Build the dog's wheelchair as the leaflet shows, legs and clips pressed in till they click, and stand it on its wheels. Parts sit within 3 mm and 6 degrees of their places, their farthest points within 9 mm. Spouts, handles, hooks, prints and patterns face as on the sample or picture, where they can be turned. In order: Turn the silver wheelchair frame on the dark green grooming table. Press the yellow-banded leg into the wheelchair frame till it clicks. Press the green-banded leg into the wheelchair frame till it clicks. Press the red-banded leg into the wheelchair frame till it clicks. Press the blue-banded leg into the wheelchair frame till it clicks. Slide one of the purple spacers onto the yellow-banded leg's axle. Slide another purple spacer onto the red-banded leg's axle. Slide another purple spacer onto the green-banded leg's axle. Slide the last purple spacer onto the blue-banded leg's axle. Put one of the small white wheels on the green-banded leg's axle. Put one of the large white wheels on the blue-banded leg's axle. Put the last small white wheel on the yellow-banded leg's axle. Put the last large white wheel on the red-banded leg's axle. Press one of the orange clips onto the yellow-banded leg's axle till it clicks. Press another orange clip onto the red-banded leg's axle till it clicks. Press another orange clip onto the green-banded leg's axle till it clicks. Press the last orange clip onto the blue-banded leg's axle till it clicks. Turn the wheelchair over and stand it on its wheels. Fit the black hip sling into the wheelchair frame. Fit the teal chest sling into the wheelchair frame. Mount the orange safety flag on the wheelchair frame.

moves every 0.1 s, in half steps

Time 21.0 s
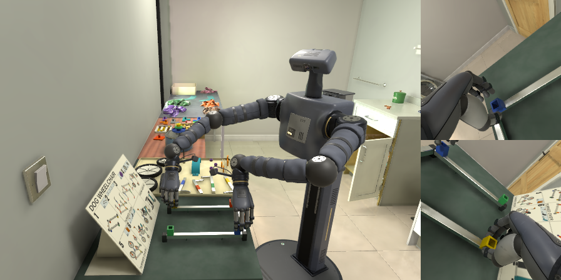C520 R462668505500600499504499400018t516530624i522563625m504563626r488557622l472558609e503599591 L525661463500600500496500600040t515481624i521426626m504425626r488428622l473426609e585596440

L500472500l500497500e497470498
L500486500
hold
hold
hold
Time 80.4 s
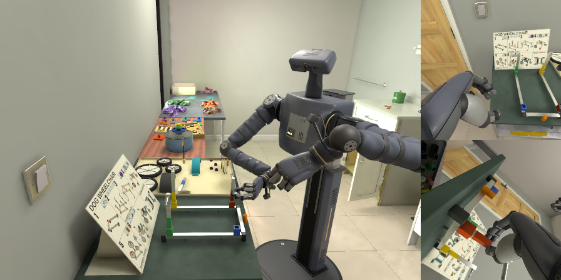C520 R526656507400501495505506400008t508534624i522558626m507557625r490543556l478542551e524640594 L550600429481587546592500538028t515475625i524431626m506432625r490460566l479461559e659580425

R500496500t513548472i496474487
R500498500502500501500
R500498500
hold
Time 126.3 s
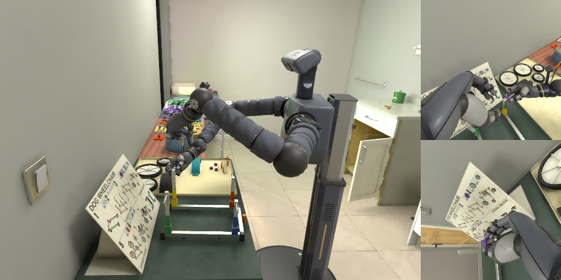C520 R461633514501500400411546499012t515533625i524561626m506559626r490542556l478541551e526593622 L474585487513587548597500475028t515475625i524431626m506432625r490460566l479461559e554577419

Rt500499500i500501500m500502500
Rt500498500i500503500m500503500
R502500508t500497500i500505500m500505500
R500500522t500493500i500507500m500507500r500499502l500499502
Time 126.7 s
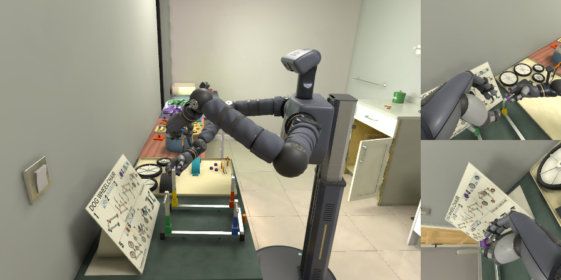C520 R461634516501500400411546499019t515530625i524564626m506563626r490542556l478541551e526593622 L474585487513587548597500475028t515475625i524431626m506432625r490460566l479461559e554577419

R499498540t500495499i500505499r500497503l501497503
R500498553r500498506l501498505
R502498554502500501500r500499504e536574564
R504500554e546602553
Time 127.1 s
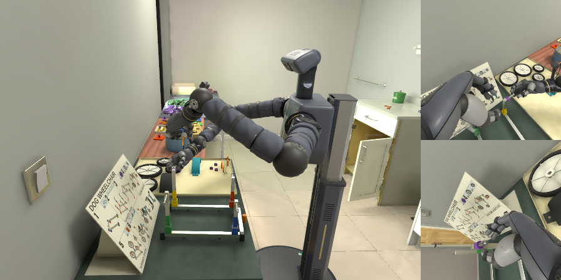C520 R461633526501500400411546500027t515526624i524568625m506568626r490540562l479539556e530602633 L474585487513587548597500475028t515475625i524431626m506432625r490460566l479461559e554577419

R507506565509500501500t500501500i500499500r500500502l500500502
R520512570519496504500r500500502e532504560
R530512569527494506500r500500502l500500502e527486560
R536518571533494505500r500500502
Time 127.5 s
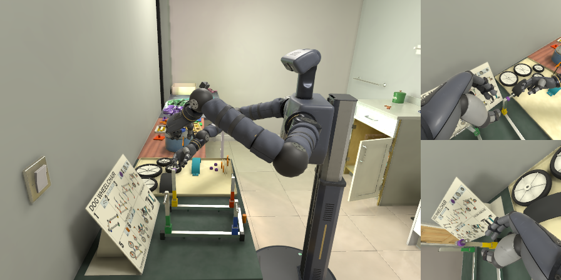C520 R466637542503517401410543505026t515526624i524567625m506568626r490540564l478539558e538608646 L474585487513587548597500475028t515475625i524431626m506432625r490460566l479461559e554577419

R538520572535496505500r500500502l501500502
R538520572535496505500
R536520571535494505500r500500501
R536522571535494505500e527464542
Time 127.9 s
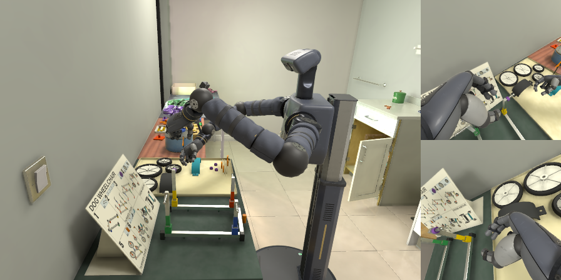C520 R474643559505543410408537513026t515526624i524567625m506568626r490540566l479539560e545601658 L474585487513587548597500475028t515475625i524431626m506432625r490460566l479461559e554577419

R538522572535494505500e530462542
R539522570535494505500
R538522569535494505500
R538522569537494503500
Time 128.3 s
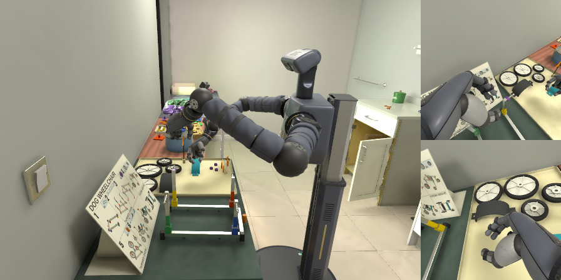C520 R483649575506566425406529519026t515526624i524567625m506568626r490540566l479539560e552595667 L474585487513587548597500475028t515475625i524431626m506432625r490460566l479461559e554577419

R538522569537496503500
R538524569535496505500e531478526
R538524569535494505500e532476527
R538522569535494505500
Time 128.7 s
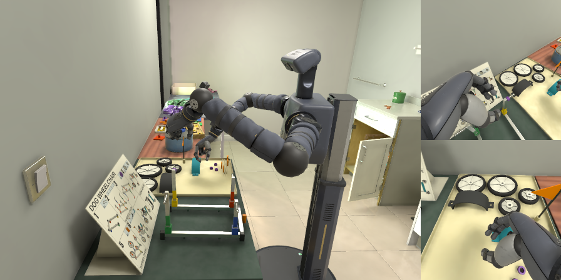C520 R491655592505584447404520522026t515526624i524567625m506568626r490540566l479539560e560590674 L474585487513587548597500475028t515475625i524431626m506432625r490460566l479461559e554577419

R538524569535494505500
R537524566534496504500
R539526568537496503500
R538524569537494503500e530494516
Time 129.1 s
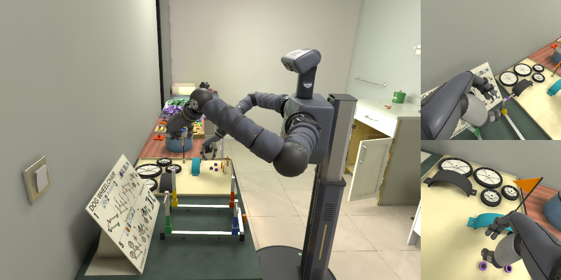C520 R499661608503596472403510523026t515526624i524567625m506568626r490540566l479539560e567589678 L474585487513587548597500475028t515475625i524431626m506432625r490460566l479461559e554577419

R538526569535494505500e530490516
R537526566535496505500e530496516
R533522559531496504500
R524516543522496503500
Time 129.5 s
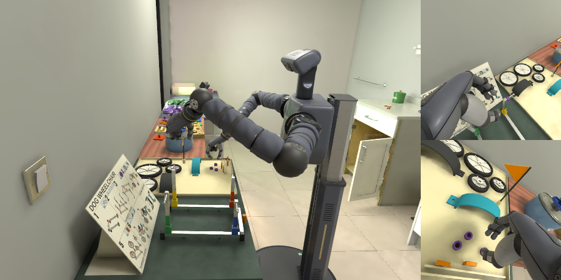C520 R507666623500600496402501521026t515526624i524567625m506568626r490540566l479539560e574588682 L474585487513587548597500475028t515475625i524431626m506432625r490460566l479461559e554578419

R515510525514498500500
R506506509
hold
R500500500
hold
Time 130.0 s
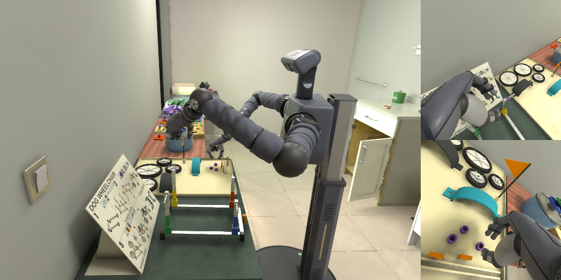C520 R508667625500600500402500520026t515526624i524567625m506568626r490540566l479539560e576589682 L474585487513587548597500475028t515475625i524431626m506432625r490460566l479461559e554578419

R500504500
R500514500
R499524502
R499530502
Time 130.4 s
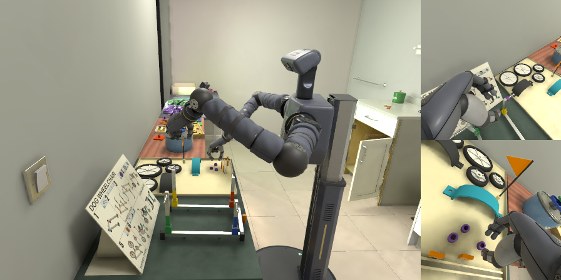C520 R508670625500600500402500520026t515526624i524567625m506568626r490540566l479539560e575590682 L474585487513587548597500475028t515475625i524431626m506432625r490460566l479461559e554578419

R500530500
R500526500
R500520500
R500516500
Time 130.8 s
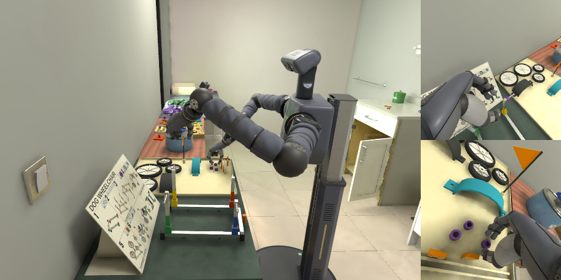C520 R508676625500600500402500520026t515526624i524567625m506568626r490540566l479539560e574593681 L474585487513587548597500475028t515475625i524431626m506432625r490460566l479461559e554578419

R500512500t500504500i500496500m500494499
hold
Ri500496500m500495500
Rt500504500i500496500m500496500
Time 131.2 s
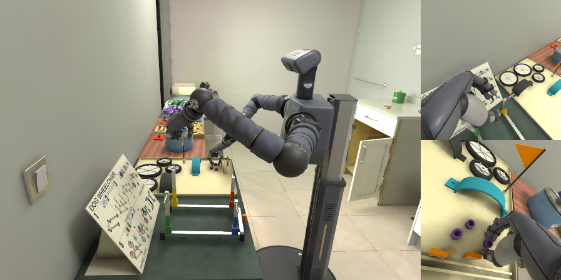C520 R508677625500600500402500520019t515529624i524563625m506562625r490540566l479539560e574594681 L474585487513587548597500475028t515475625i524431626m506432625r490460566l479461559e554577419

Rt500504500i500496500m500496500
Rt500504500i500496500m500496500
Rt500501500i500496500m500501500
Ri500495500m500501500
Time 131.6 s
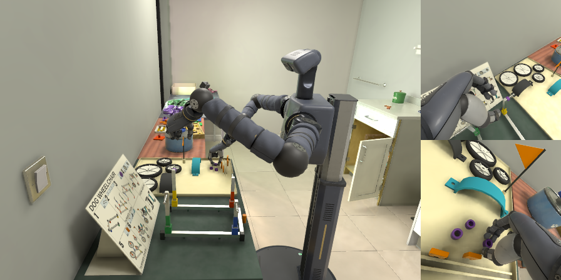C520 R508677625500600500402500520015t515530625i524559625m506560625r490540566l479539560e574594681 L474585487513587548597500475028t515475625i524431626m506432625r490460566l479461559e554578419

R501500503t500502500i499499500m500499500
R501494503t501507498i499499499m500497499l500500499
R502482501t501512497i499497498m500495498r500500497l500500498e502488501
R500466500t501510497l501500497e505482503
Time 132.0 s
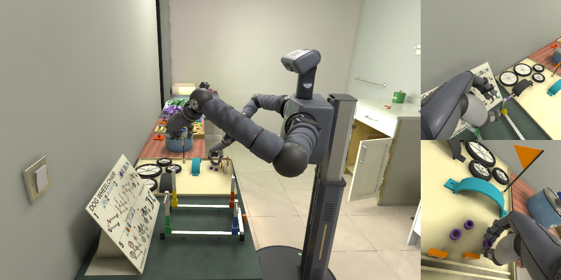C520 R508675626500600500402500520013t515531624i524559625m506559625r490540565l479539559e574592681 L474585487513587548597500475028t515475625i524431626m506432625r490460566l479461559e554577419

R500460500t500508498r500500497e508480506
R500458500r500500497l501501497e508478506
R500464500r500500497
R500476500r500500497l500500498
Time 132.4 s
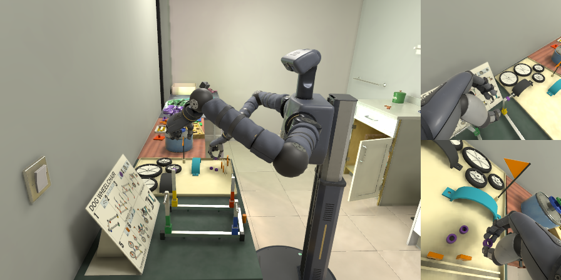C520 R508666626500600500402500520012t515532624i524559625m506559625r490540561l479540555e576588682 L474585487513587548597500475028t515475625i524431626m506432625r490460566l479461559e554577419

R500488500r500500497l500500498
R500494500
hold
Rr500501498l500501499
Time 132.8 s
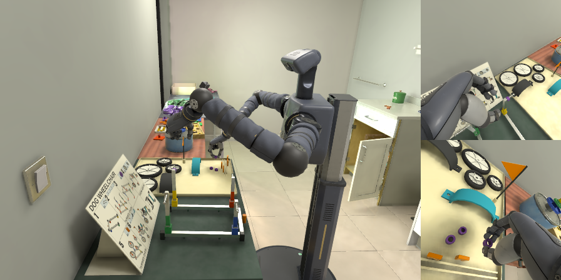C520 R508665626500600500402500520012t515532624i524559625m506559625r490540558l479540553e576588683 L474585487513587548597500475028t515475625i524431626m506432625r490460566l479461559e554577419

hold
R503498492497500501500
R505494479490500500500r500502499l500501499
R507490461478502500500
R509486444470502499500
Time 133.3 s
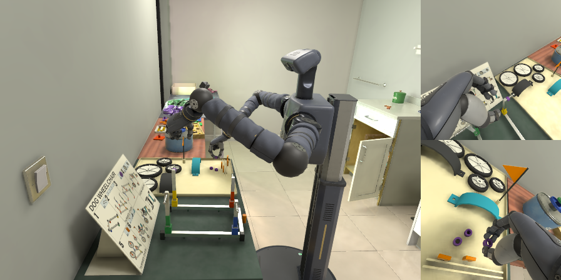C520 R509663621500600491402502521012t515532624i524559625m506559625r490542557l478541552e577588683 L474585487513587548597500475028t515475625i524431626m506432625r490460566l479461559e554577419

R512482433466502501500
R514480430464502500500
R514480430464502500500e495506497
R514482430463502501500e495508497
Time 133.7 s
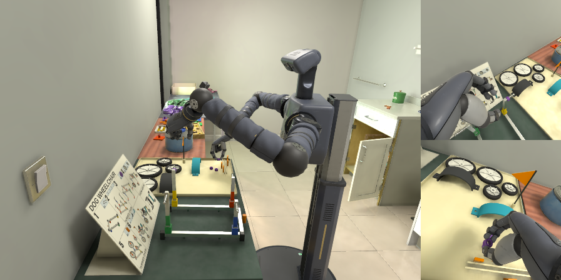C520 R512659604500594465403508521012t515532624i524559625m506559625r490542557l478541552e576590682 L474585487513587548597500475028t515475625i524431626m506432625r490460566l479461559e554577419

R514484430464500500500e493514495
R514482430464500500500e492518494
R513482431464502500500
R514484430462502498500
